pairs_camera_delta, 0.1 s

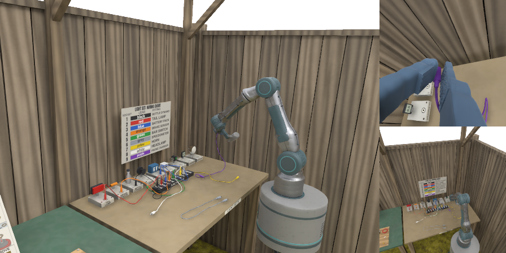R 217 41 1991, 18 26 95, 54 78 -32, 10. Base. Camera 1619, 5 -97 -23

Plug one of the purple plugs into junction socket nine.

position x=+3 y=-29 z=-30 rotation rx=-0.9 ry=+1.6 rz=+10.2 grip=-5 | base forward=+0 left=+0 turn_left=+0.0
